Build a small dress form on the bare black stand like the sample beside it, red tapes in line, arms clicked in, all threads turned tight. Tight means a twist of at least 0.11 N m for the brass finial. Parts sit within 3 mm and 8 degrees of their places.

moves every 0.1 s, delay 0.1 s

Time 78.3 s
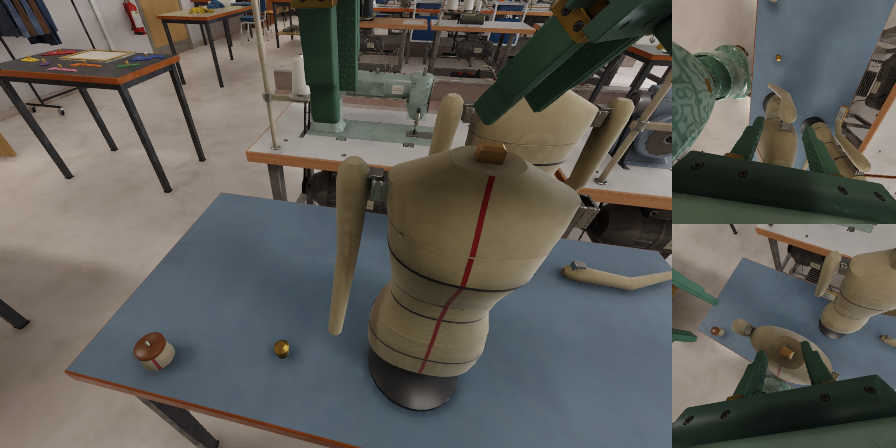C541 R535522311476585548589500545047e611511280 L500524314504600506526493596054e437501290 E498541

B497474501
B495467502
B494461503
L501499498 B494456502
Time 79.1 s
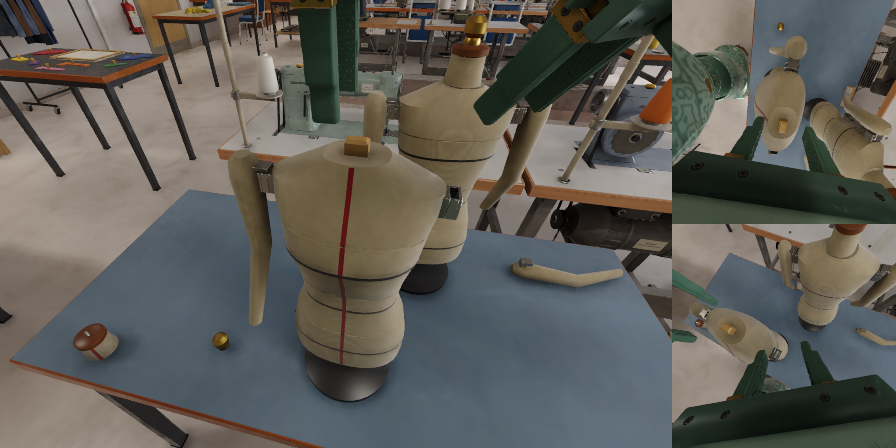C541 R535522311476584548589500545047e611511280 L500524314504600506526493596054e436501290 E498541

B493445503
B493447503
B493449503
B493453503
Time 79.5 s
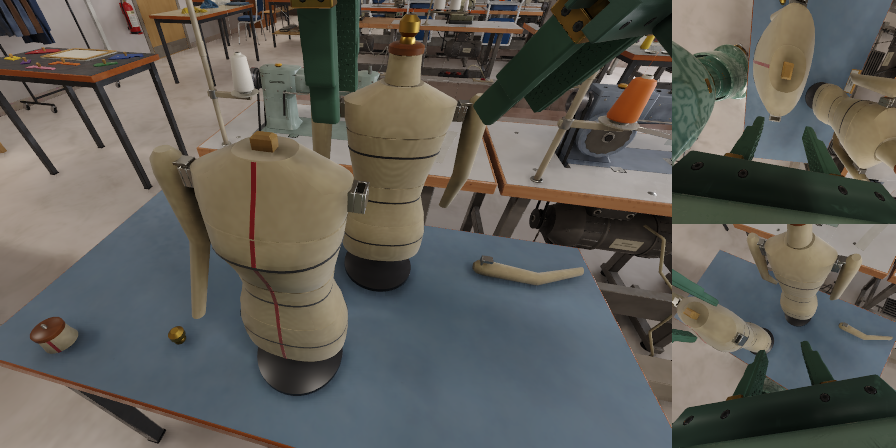C541 R535522311476584548589501545047e611511280 L500524314504600506526493596054e436501290 E498541

B494458502
B495465502
B496471502
B497478501
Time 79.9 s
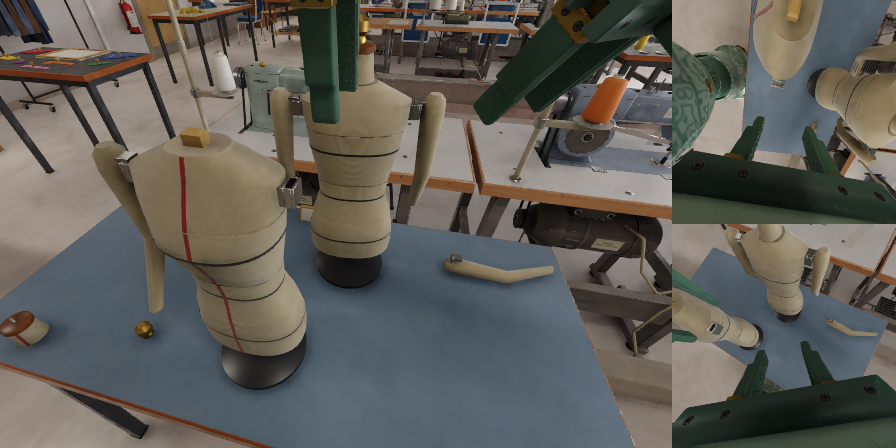C541 R535522311475584548589501545047e610511280 L500524314504600506526493596054e436501290 E498541

B498486501
B499494500
hold
hold
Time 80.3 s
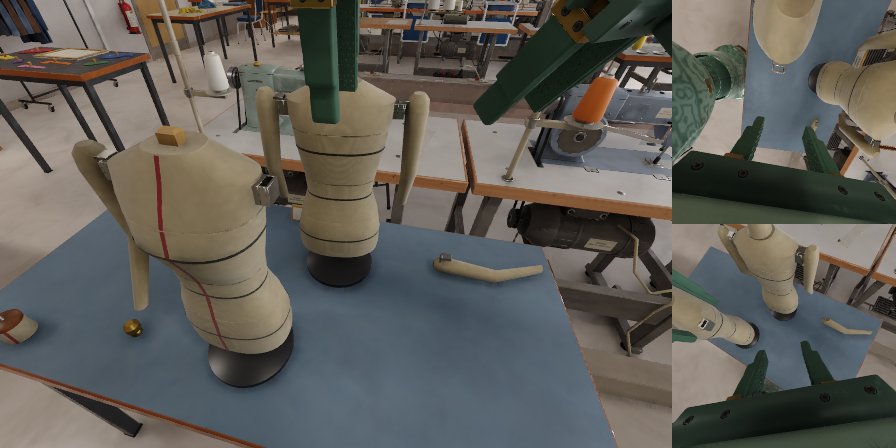C541 R535522311476584548589501545047e611511280 L500524314504600506526493596054e436501290 E498541

hold
hold
R504510505500497499500
R508521511500493498500
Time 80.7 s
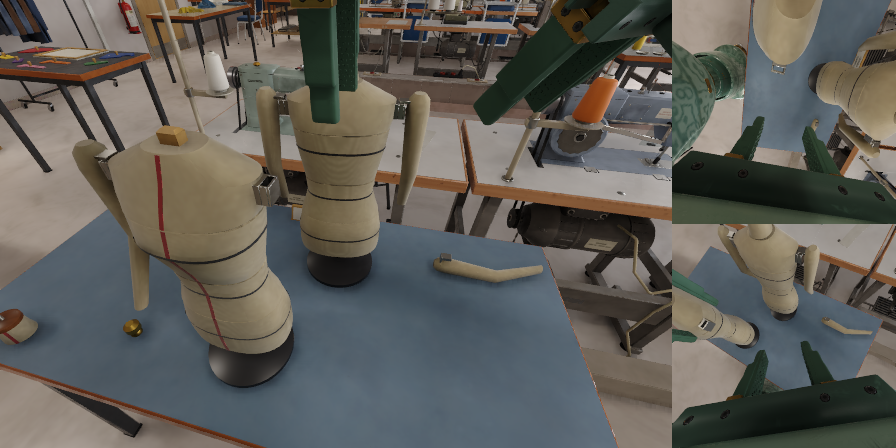C541 R535523312475585547589500546047e612512280 L500524314504600506526493596054e436501290 E498541

R513533517500490498500
R515539520500488498500
R516542522500487498500
R516543522501487498500
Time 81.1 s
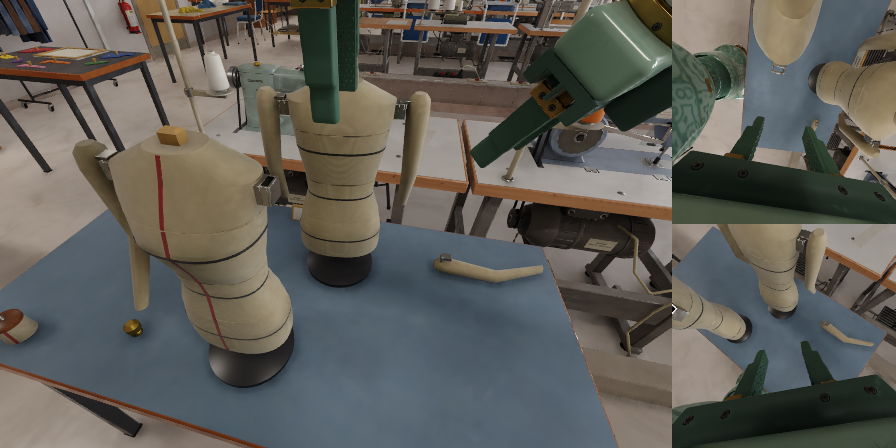C541 R541539321471586543580497560047e619525278 L500524314504600506526493596054e436501290 E498541

R516543522500488498500
R517543522500488498500
R517543523500488498500
R516543523500489498500
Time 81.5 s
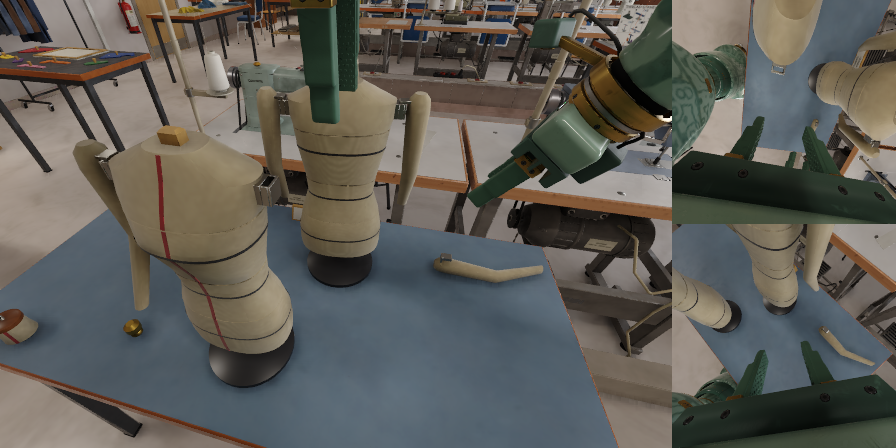C541 R548558331466587537567495574047e624536274 L500524314504600506526493596054e436501290 E498541

R516543523500490499500
R516543522499490499500
R516543523499490499500
R516543523499491499500
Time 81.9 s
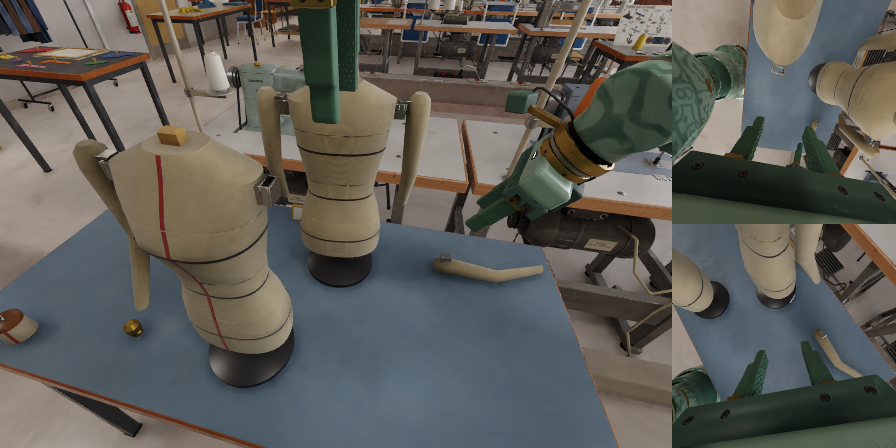C541 R555577341463588530555495584047e624544273 L500524314504600506526493596054e436501290 E498541

R516544523499491500500
R515543523499491500500
R514543522499492500500
R515544523499492500500
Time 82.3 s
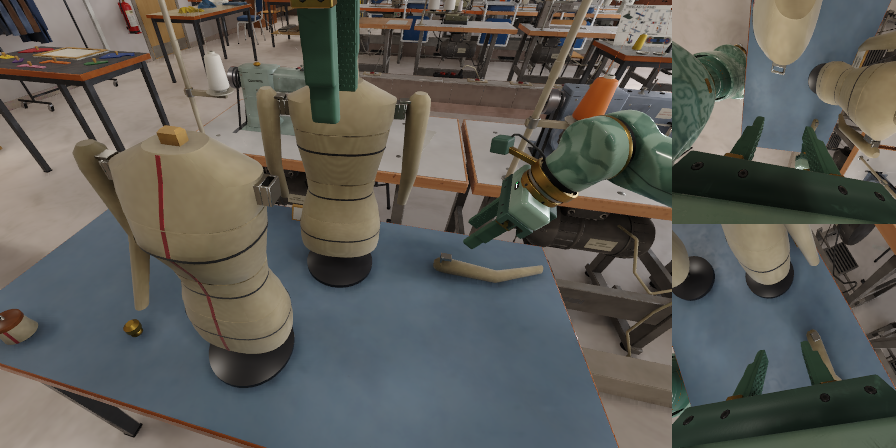C541 R562596350459589522543497590047e622551276 L500524314504600506526493596054e436501290 E498541

R514544523499493500500
R513544523499493501500
R512543522499494501500
R511541521500494501500
